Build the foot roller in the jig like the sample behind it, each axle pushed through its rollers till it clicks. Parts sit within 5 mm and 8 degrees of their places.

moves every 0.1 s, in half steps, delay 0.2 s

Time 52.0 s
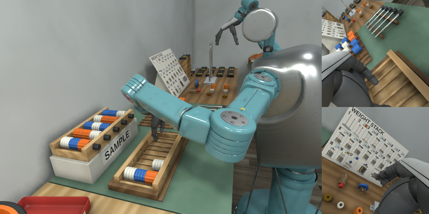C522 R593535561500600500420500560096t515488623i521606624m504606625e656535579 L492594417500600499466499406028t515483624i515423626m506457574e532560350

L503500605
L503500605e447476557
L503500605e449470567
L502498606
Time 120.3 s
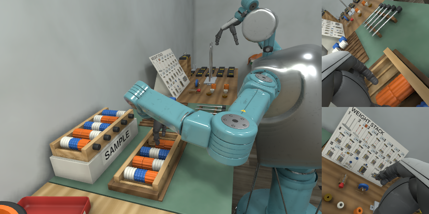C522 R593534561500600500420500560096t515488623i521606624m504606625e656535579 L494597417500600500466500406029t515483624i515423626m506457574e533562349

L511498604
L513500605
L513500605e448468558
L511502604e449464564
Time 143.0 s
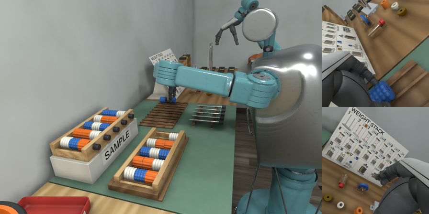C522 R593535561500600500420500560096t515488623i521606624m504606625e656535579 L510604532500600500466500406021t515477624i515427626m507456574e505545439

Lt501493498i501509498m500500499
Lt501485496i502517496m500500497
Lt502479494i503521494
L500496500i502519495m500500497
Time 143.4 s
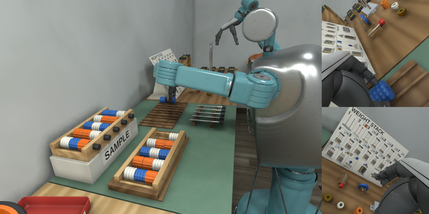C522 R593535561500600500420500560096t515488623i521606624m504606625e656535579 L510604532500600500466500406019t515476624i515428625m507456574e505545439

L500474500i502519495m500500497
L498452496m500500497
L496442473m500500497
L493446447m500500497
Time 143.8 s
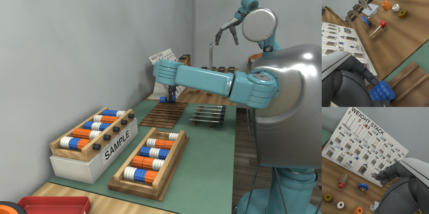C522 R593535561500600500420500560096t515488623i521606624m504606625e656535579 L510600532500600500466500406017t515474624i515429625m507456569e505544439

L488464422
L486488405m500500497e484486405
L487500397e488494400
L487500397e493502397
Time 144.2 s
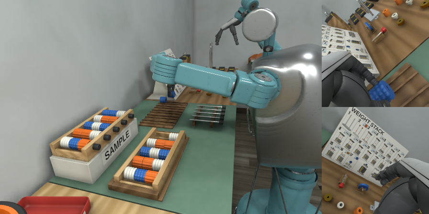C522 R593535561500600500420500560096t515488623i521606624m504606625e656535579 L509591518499600501466500406017t515474624i515429625m507456566e503539428

L486502396m500499498e499508399
L486502396e506512400
L486498396e512518403
L486500396e519518403
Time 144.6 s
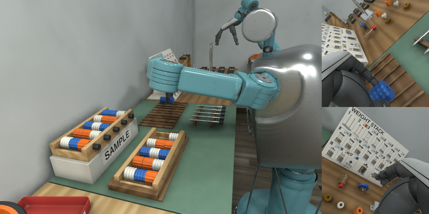C522 R593535561500600500420500560096t515488623i521606624m504606625e656535579 L506591496499600501467501406017t515474624i515429625m507455563e502539406

L484502398
L486500396
L486500396
L486500396
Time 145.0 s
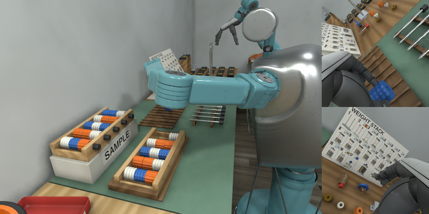C522 R593535561500600500420500560096t515488623i521606624m504606625e656535579 L503591474499600501466501406017t515474624i515429625m507455563e506543384

L486500396
L487498397
L486498399
L485500401
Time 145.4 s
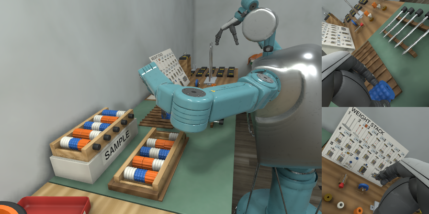C522 R593535561500600500420500560096t515488623i521606624m504606625e656535579 L500591451499600501467501406017t515474624i515429625m507455563e515551366

L488506419
L491512443
L495508469
hold
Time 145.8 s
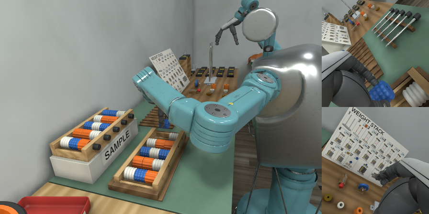C522 R593535561500600500420500560096t515488623i521606624m504606625e656535579 L497592432499600501466501406017t515474624i515429625m507455563e526558354

L500500500
hold
L499502502
L500514500
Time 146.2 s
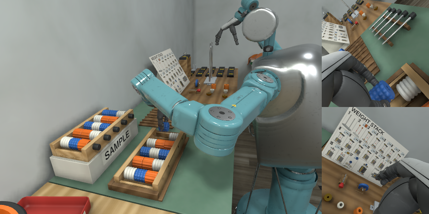C522 R593535561500600500420500560096t515488623i521606624m504606625e656535579 L497593429500600500466500406017t515474624i515429625m507455563e528559352

L501528498500502500500
L500536497
L498540499
L501532498
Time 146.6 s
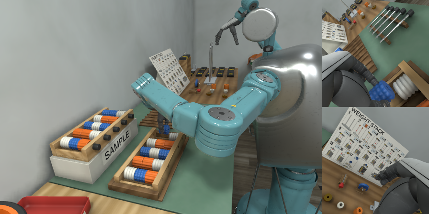C522 R593535561500600500420500560096t515488623i521606624m504606625e656535579 L497597429500600500466500406017t515474624i515429625m507455563e528559352

L504520498e506508500
L506514500e506510500
L506508500
L504504498
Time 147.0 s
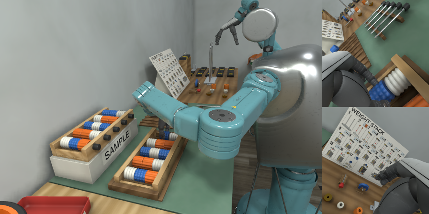C522 R593535561500600500420500560096t515488623i521606624m504606625e656535579 L497603429500600500466500406017t515474624i515429625m507455563e529561352

hold
hold
hold
Lt500490498i501510498
Lt500501500i500501500
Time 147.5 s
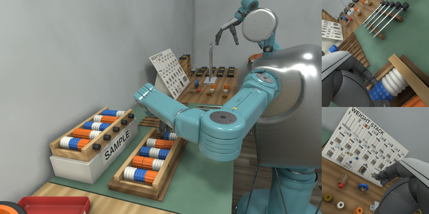C522 R593535561500600500420500560096t515488623i521606624m504606625e656535579 L498604429500600500466500406018t515475624i515429625m507455563e530561351

Li500499500
Lt500501500i500499500
Lt500502500i500498500
Lt500503500i500498500
Lt500506500i500495500m500501504
Lm500502507
Lt500504500i500499500m500502507
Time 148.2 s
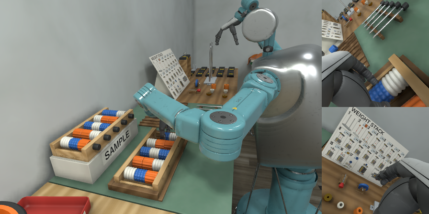C522 R593535561500600500420500560096t515488623i521606624m504606625e656535579 L498604429500600500466500406022t515477624i515426625m507455563e530561351

Lm500500506
L500486500m500500505
L500464500
L499452520
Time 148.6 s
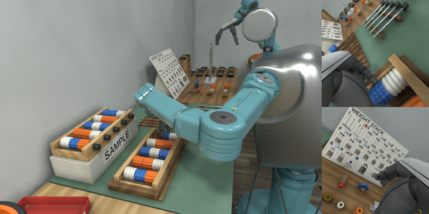C522 R593535561500600500420500560096t515488623i521606624m504606625e656535579 L498604429500600500466500406027t515482624i515423625m507457570e530561351

L500456555
L500470587
L500488602
L499498609e439456569
